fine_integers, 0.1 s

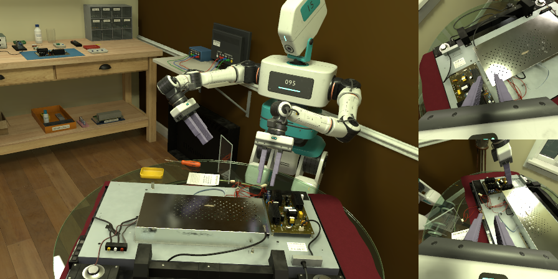R 590 -178 256, -2 71 -70, 100 3 0, 35. L 674 106 202, 49 7 -87, 15 -99 0, 35. Base. Camera 1825 439 888, -82 -40 -42, -46 88 6
58975,-17765,25645,-17224,-17845,-7200,3453,67407,10586,20174,-29919,-2220,-7953,3472,0,0,0

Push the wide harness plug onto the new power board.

58922,-17965,25640,-17314,-17778,-7237,3453,67624,8574,20247,-30007,-1835,-7977,3472,0,-2,229
